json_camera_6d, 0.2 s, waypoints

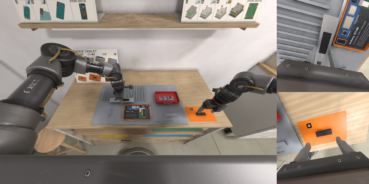R 471 134 642, 0 62 79, 100 -1 0, 86. L -134 59 743, 0 61 80, 0 80 -61, 39. Base. Head 0 52. Camera 668, 0 -61 -79
{"right": {"position": [0.471, 0.134, 0.642], "rotation": [-0.008, -0.787, 0.617, 1.000, -0.008, 0.002], "gripper": 0.086}, "left": {"position": [-0.134, 0.059, 0.743], "rotation": [1.000, 0.001, 0.004, 0.002, 0.795, -0.606], "gripper": 0.039}, "base": [0.000, 0.000, 0.000], "head": [0.000, 0.908]}

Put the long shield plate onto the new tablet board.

{"right": {"position": [0.471, 0.134, 0.642], "rotation": [-0.007, -0.787, 0.617, 1.000, -0.008, 0.002], "gripper": 0.086}, "left": {"position": [-0.085, 0.077, 0.727], "rotation": [1.000, 0.001, 0.004, 0.002, 0.794, -0.608], "gripper": 0.034}, "base": [0.000, 0.000, 0.000], "head": [0.000, 0.908]}
